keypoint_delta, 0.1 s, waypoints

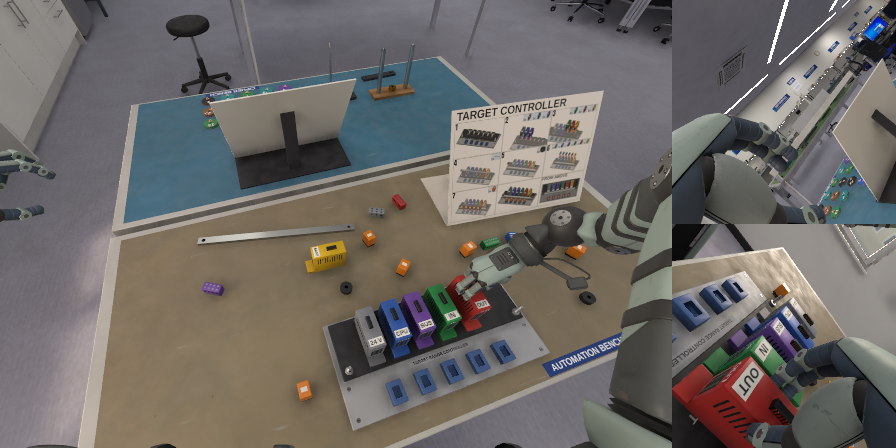R 280 572 263, -15 99 -3, -94 -16 -30, 28, tips 13 18 104, 20 59 105, 5 59 105, -9 36 47. L -422 312 295, 23 76 61, -26 65 -72, 40, tips 13 -13 104, 20 -65 106, 6 -66 105, -8 -34 55. Base. Head 0 53. Camera 1493, 0 80 61, 100 0 0

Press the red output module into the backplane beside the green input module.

R502501501488497496514502504t502522494i499489497m499489496r500500501 L499500500500503496503497503t500500500i500500500m500500500r500500499 B500500499
